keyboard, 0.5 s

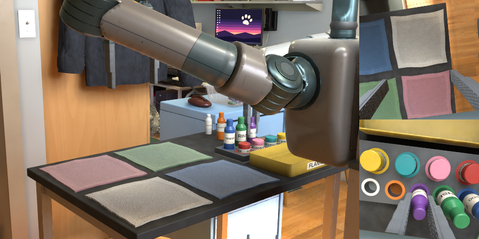R 266 442 1776, 0 100 0, -78 0 -62, 30. L -125 200 1346, 0 100 0, -77 0 -64, 128. Base. Camera 1274, 0 22 98, 100 -1 0

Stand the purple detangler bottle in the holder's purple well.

R> f7 x4
